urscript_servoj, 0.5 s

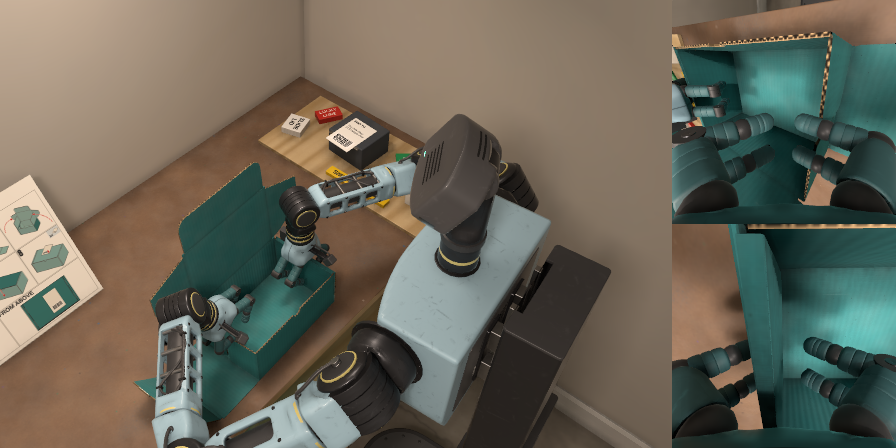R joints 50 33 -69 102 57 -94 -26, 429 -113 44, 0 -1 -100, 5 100 -1, 34, tips 19 -25 110, 19 25 110, -19 25 109, -19 -25 109. L joints 47 50 -61 105 88 -67 -49, 438 94 98, -2 -56 -83, 4 83 -56, 17, tips 18 17 109, 19 -17 109, -19 -17 109, -19 16 109. Torso joints 702. Base. Camera -175 670 1311, 37 -56 -74, -82 -57 2
servoj([0.8709, 0.5846, -1.2000, 1.7740, 0.9996, -1.6355, -0.4591]) # right
rq_move(178) # right
set_thumb([0.019, -0.025, 0.110]) # right
set_index([0.019, 0.025, 0.110]) # right
set_middle([-0.019, 0.025, 0.109]) # right
set_ring([-0.019, -0.025, 0.109]) # right
servoj([0.8198, 0.8684, -1.0675, 1.8396, 1.5357, -1.1645, -0.8561]) # left
rq_move(216) # left
set_thumb([0.018, 0.017, 0.109]) # left
set_index([0.019, -0.017, 0.109]) # left
set_middle([-0.019, -0.017, 0.109]) # left
set_ring([-0.019, 0.016, 0.109]) # left
set_torso([0.702])
set_base([0.000, 0.000, 0.0000])

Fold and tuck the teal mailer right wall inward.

servoj([0.8710, 0.5850, -1.1996, 1.7687, 1.0000, -1.6329, -0.4645]) # right
rq_move(180) # right
set_thumb([0.019, -0.024, 0.109]) # right
set_index([0.019, 0.023, 0.109]) # right
set_middle([-0.019, 0.022, 0.109]) # right
set_ring([-0.019, -0.022, 0.109]) # right
servoj([0.8357, 0.8759, -1.0423, 1.8533, 1.5820, -1.1914, -0.8492]) # left
rq_move(205) # left
set_thumb([0.019, 0.021, 0.112]) # left
set_ring([-0.019, 0.031, 0.117]) # left
set_torso([0.701])
set_base([0.000, 0.000, -0.0003])
